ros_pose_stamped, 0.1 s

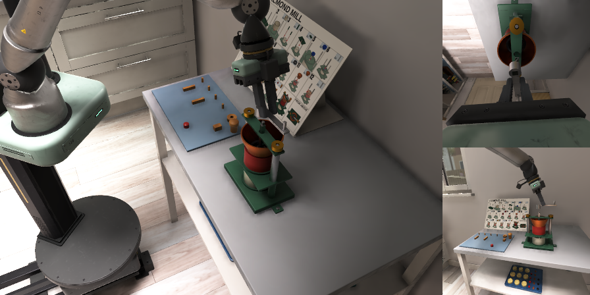R 680 50 270, 31 -26 -92, 64 77 0, 15. Camera 821 -591 806, -26 66 -71, 93 36 -1
pose: {position: {x: 0.6795, y: 0.0496, z: 0.2703}, orientation: {x: 0.330, y: 0.922, z: -0.070, w: 0.191}}
gripper: {position: 0.0150}

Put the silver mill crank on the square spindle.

pose: {position: {x: 0.6842, y: 0.0495, z: 0.2583}, orientation: {x: 0.366, y: 0.908, z: -0.078, w: 0.188}}
gripper: {position: 0.0001}
